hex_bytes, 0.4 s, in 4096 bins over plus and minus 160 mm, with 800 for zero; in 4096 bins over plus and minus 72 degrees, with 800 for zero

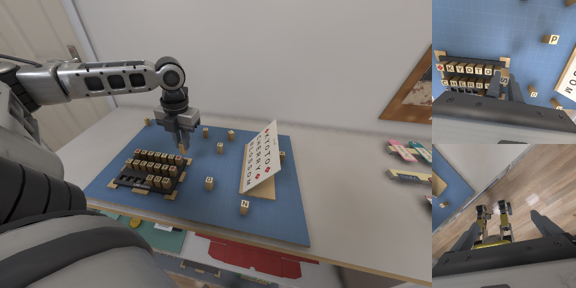R 286 167 11, 0 100 0, 80 0 -60, 110. L -102 331 389, 1 100 1, 94 0 -34, 17. Base. Head 37 40. Camera 431, 0 65 76, 100 0 0

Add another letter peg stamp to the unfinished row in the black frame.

80080080080080080000057367F8037FB7FDBFAFFF800800800800800
